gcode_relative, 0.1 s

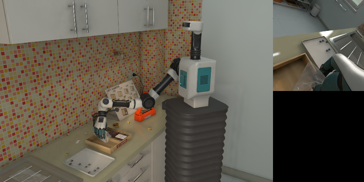R 579 -174 83, 0 0 -100, 41 91 0, 2, tips 16 35 124, 21 51 126, 4 52 125, -13 47 122, -27 49 109. Base. Camera 798 1304 860, -29 -91 -29, -95 31 -2

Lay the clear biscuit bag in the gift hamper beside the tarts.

G91 G1 X0.0 Y0.0 Z0.0 A0.0 B0.0 C0.0 S1.1
